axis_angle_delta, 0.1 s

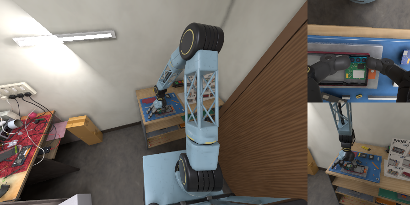R 582 57 37, -14 0 -99, -14 99 2, 26, tips 0 -27 158, 30 113 166, 0 22 160, -30 112 166. Camera 18 193 851, 65 -9 -75, -13 -99 0

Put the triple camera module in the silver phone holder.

position: 0.0 0.0 0.0; gripper: 2.4; thumb: 0.0 0.1 0.0; index: 0.0 0.0 0.0; middle: 0.0 -0.1 0.0; ring: 0.0 0.0 0.0
